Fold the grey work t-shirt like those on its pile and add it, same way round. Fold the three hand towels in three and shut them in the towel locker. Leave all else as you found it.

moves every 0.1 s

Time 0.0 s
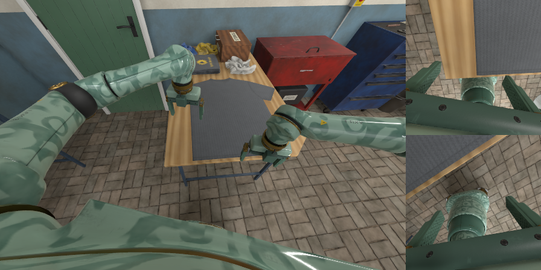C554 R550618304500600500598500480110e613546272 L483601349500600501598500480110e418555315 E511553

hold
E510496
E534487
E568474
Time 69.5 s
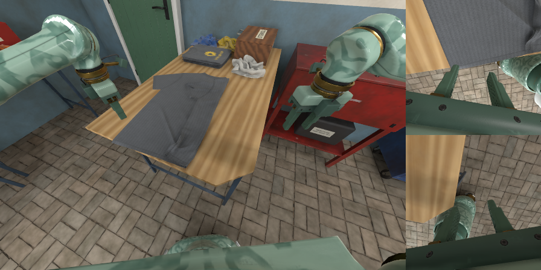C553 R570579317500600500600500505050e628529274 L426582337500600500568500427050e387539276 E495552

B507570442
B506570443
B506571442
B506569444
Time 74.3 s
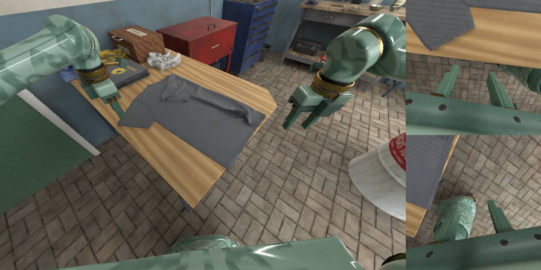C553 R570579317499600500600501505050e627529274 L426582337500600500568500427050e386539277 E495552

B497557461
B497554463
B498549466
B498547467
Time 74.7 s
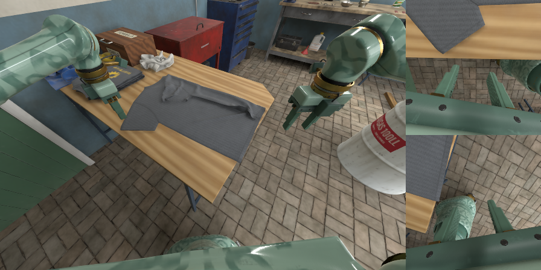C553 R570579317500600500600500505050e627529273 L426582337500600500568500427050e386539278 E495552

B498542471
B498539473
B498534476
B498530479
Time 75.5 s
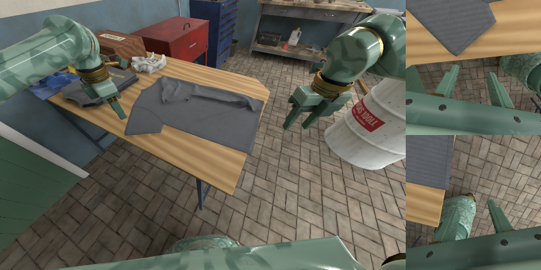C553 R570579317500600500600500505050e626529272 L426582337500600500568500427050e385539278 E495552

B499507496
B500503498
B503505495
B506511489
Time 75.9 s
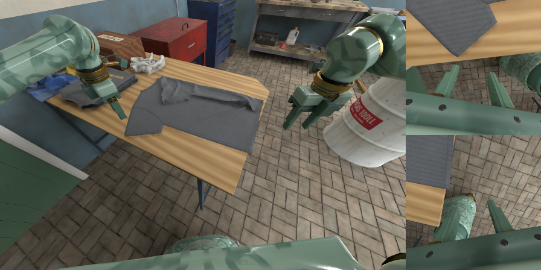C553 R569579318499600500600501505050e625529272 L426582337500600500568500427050e384539278 E495552

B508518483
B511524477
B515529471
B518535465
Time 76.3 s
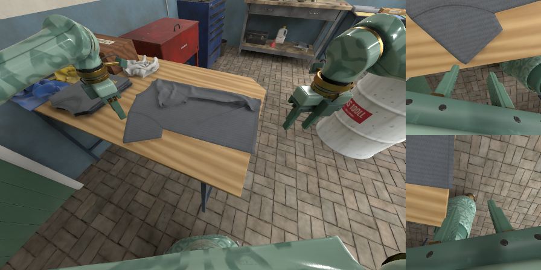C553 R569579318499600500600501505050e626529273 L426582337500600500568500427050e385539277 E495552

B520541461
B522544457
B525548453
B525549452
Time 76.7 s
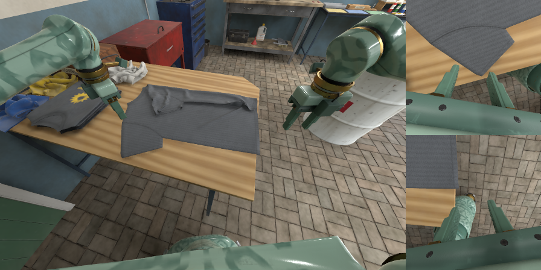C553 R570579317499600500600501505050e627529273 L426582337500600500568500427050e386539276 E495552

B526551450
B527552450
B527551451
B526550451
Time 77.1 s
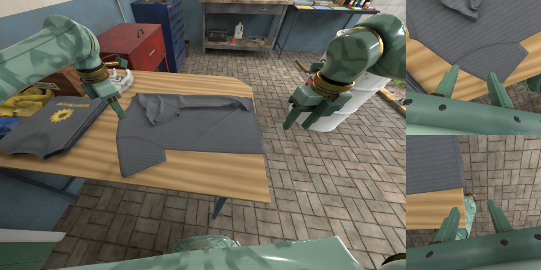C553 R570579317500600500600500505050e627529273 L426582337500600500568500427050e386539276 E495552

B524548453
B523546456
R500499499 B521541460
B519537464
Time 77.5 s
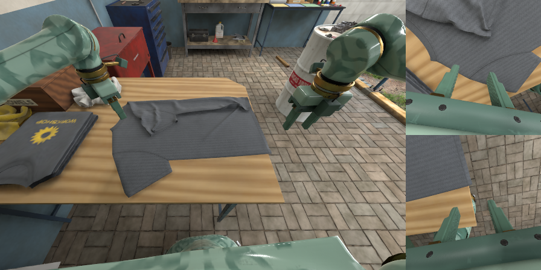C553 R570579317500600500600500505050e627529272 L426582337500600500568500427050e386539276 E495552

B516532469
B512526475
B509520481
B506513487
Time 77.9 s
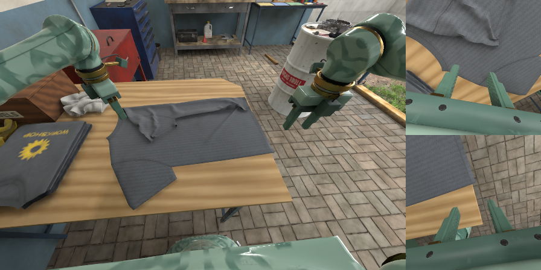C553 R570579317500600500600500505050e626529272 L426582337500600500568500427050e385539278 E495552

B504507493
hold
hold
hold
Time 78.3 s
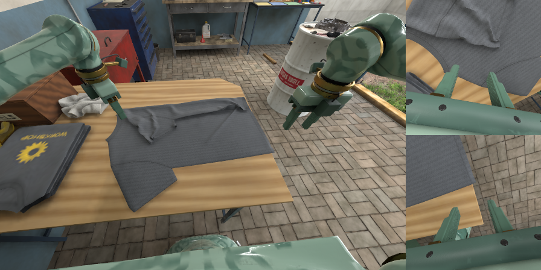C553 R570579317499600500600501505050e625529271 L426582337500600500568500427050e384539279 E495552

hold
R500501500 L500501500
Re499496499 Le502498499
Re499491498 Le503495497
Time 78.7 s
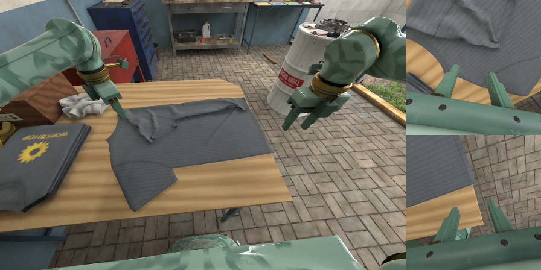C553 R570581318500600500600500505050e625530272 L426584338500600500568500427050e385540279 E495552

Re499488498 Le503493496
Re498488498 Le504494496
Re498487498 L499501500e504492496
R499500500e498486498 Le505491495
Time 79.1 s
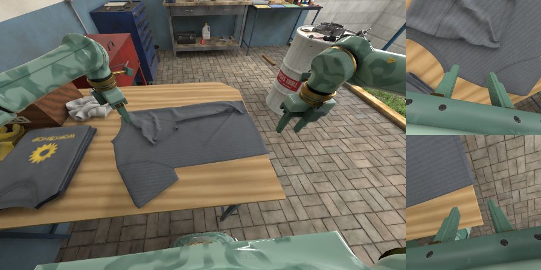C553 R569589322500600500600500505050e624532275 L425592342500600499568500427050e386545281 E495552

Re498486498 Le505492496
R500499500e498486498 L500499499e505491496
Re498488498 Le504492496
R500498500e499489499 Le504492497
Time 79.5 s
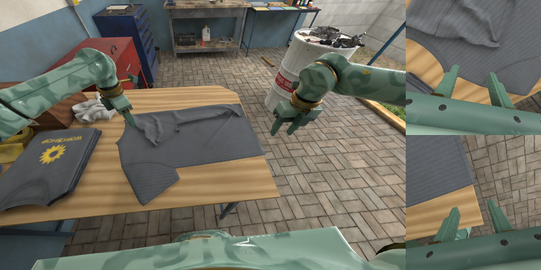C553 R569597325500600500600500505050e623535278 L425600345500600500568500427050e388549283 E495552

Re499492499 L500499499e503494498
L501498499e502496499
hold
L500499500
hold
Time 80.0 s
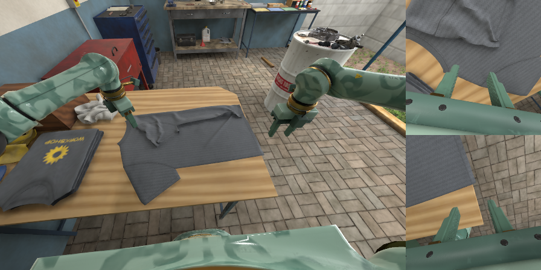C553 R569600326500600500600500505050e622535278 L425602346500600500568500427050e389550283 E495552

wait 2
R500499499
R499499499
R497500498499501502500
R495501496498501503500
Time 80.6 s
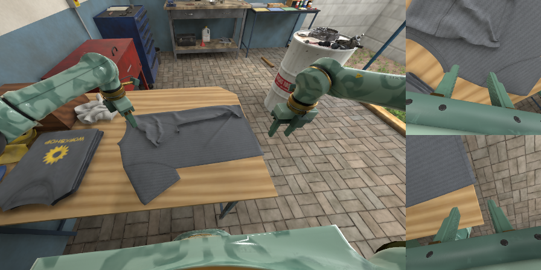C553 R568600326499600499600501505050e622535278 L425602346500600500568500427050e389550283 E495552

R492503493497502505500
R488503491495503507500e500500500
R485503490494504509500e500499500
R481503488492505511500e500502500
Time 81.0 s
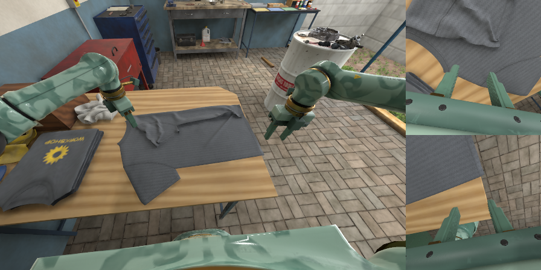C553 R563601323489599493599511500050e622536278 L425602346500600500568500427050e389550283 E495552

R478503486491507512500e500504500
R475501486490508514500e500504500
R472499485489510516500e500504500
R470497486487512517500e500504500
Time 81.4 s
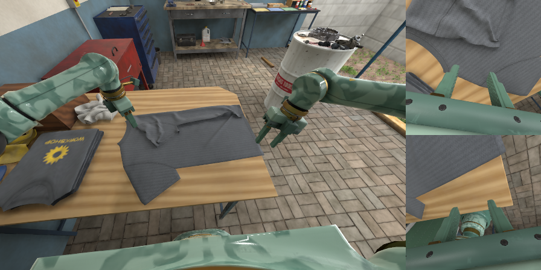C553 R553602317468593482594530486050e622537278 L425602346500600500568500427050e389550283 E495552

R468493487485514518500e500507499
R466489490484516519500e500508499
R466487493482519520500e501508498
R467484498481521520500e501506499
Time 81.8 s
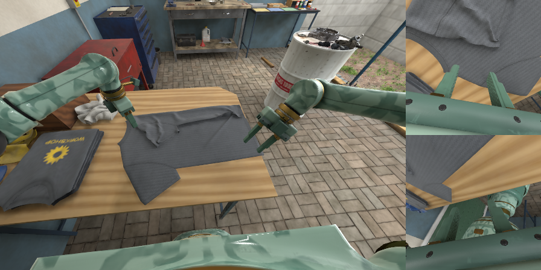C553 R539599313440575473577546456050e622541279 L425603346500600500568500427050e389550283 E495552

R468481504479524520500e501508498
R472479511477526519500e501508498
R476479518475528519500e501506498
R481482525474530518500e501509497
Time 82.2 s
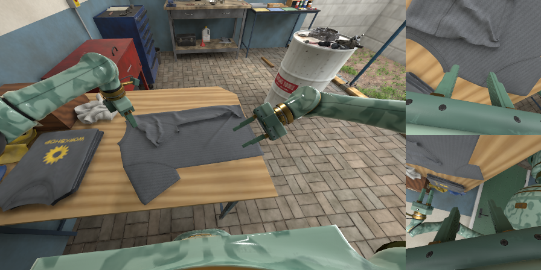C553 R527590317413547481540541418050e622543278 L425602346500600500568500427050e389550283 E495552

R487485532472531517500e501509497
R491488543470535515500e499507500
R495491555467539513500e498507502
R501497561465542512500e497507503
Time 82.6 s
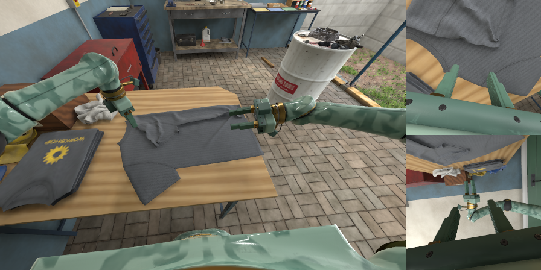C553 R523586335404525513487504401050e621546279 L425602346500600500568500427050e389550283 E495552

R509507560463543511500e496506504
R518518554461542510500
R525529545459541510500
R529538534458540509500
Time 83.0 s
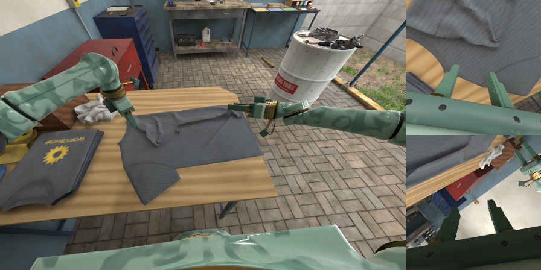C553 R530593358421531554439449439050e620549281 L425602346500600500568500427050e389550283 E495552

R530545522458539508500e496508503
R530550509458538506500e496509503
R529550496458536504500e495508504
R526541488462533502500e495505504
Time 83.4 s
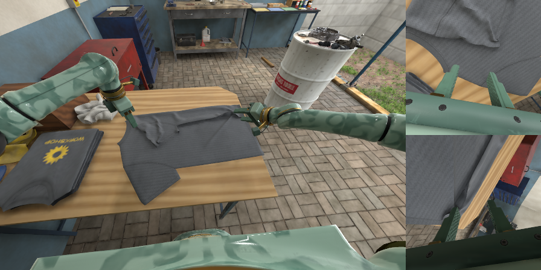C553 R543613362451561562433428517050e618551282 L425602346500600500568500427050e389550283 E495552

R523526485468529500500e496501504
R521515482472526498500e498499503
R519508479474524497500e499498502
R517505476476522497500e499498502
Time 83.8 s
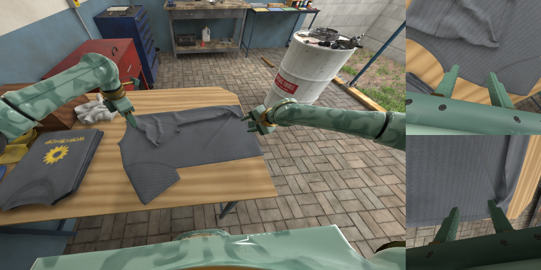C553 R552621355473585546450447569050e617552283 L425602346500600500568500427050e389550283 E495552

R515502474478519496500e499498502
R514499474480516495500e499498502
R512497474482514495500e499498502
R510496476484512495500e499498502
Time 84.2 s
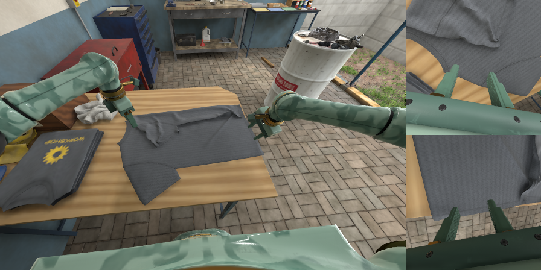C553 R558621344487596524469473591050e617551284 L425602346500600500568500427050e389550283 E495552

R509495477486510495500e499500501
R508494480488508495500e499499501
R507494483490506495500e499498502
R506493486491505496500e499498502
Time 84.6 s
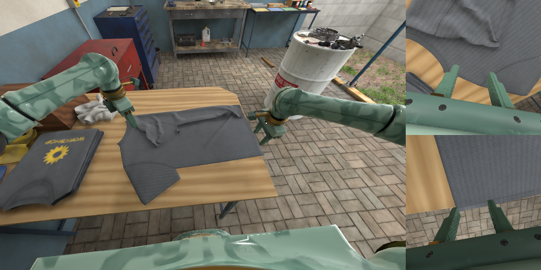C553 R561619335496600508480491597050e617550284 L425602346500600500568500427050e389550283 E495552

R505494488493504497500e499499501
R504495491495503497500e499500501
R503497494497502498500
R501499497498501499500
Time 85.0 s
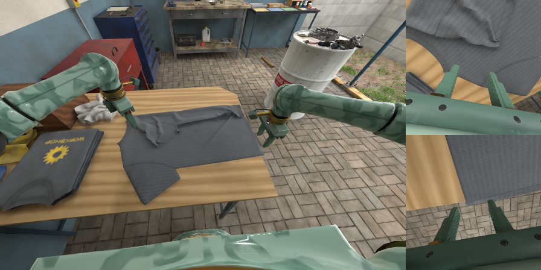C553 R563617331500600501484499599050e616550284 L425602346500600500568500427050e389550283 E495552

hold
R500499499
hold
hold
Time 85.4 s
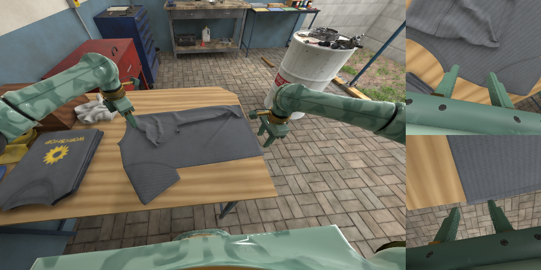C553 R563617331500600500485500599050e616550284 L425602346500600500568500427050e389550283 E495552

R500504500500500500497 L506505480500504500497
R499508500500500500495 L511510462500508500496
R498509500 L513512454500509500500
R499509500 L513513455499509500500
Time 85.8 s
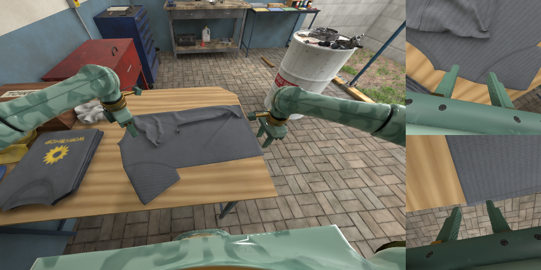C553 R562620331500600500485500599045e616551285 L429606334500600501561501421050e383552277 E495552

R499510500 L513515457499510500500
R499510500501500500496 L512515460499510500497
R499509500 L511515462499509500500
R500509500500500500497 L510516463499509500500
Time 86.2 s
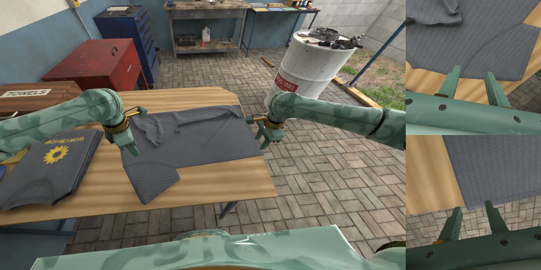C553 R562624331500600500484500599041e615554285 L434612316499600501550501413043e378555270 E495552

R500509501 L510516465499509499500
R499509500 L509516466499510499497
R499509499 L508517469500510500500
R499509500500500500496 L507517471500509500500
